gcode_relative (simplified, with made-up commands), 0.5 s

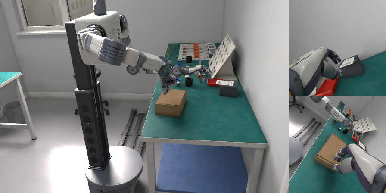R 441 -126 170, 0 0 -100, 9 100 0, 10, tips 15 34 125, 23 59 125, 7 59 125, -10 40 66, -21 39 60. L 669 276 105, 79 -10 -60, -61 -12 -78, 26, tips 15 -27 124, 24 -67 126, 6 -68 125, -10 -40 66, -22 -39 60. Base. Camera 665 -1367 764, -24 86 -44, 97 24 -6

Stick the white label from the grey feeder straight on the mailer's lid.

T1 G91 G1 X0.0 Y0.0 Z0.0 A0.0 B0.0 C0.0 S9.6
T2 G91 G1 X3.6 Y-1.0 Z-1.8 A0.0 B0.0 C0.0 S25.7
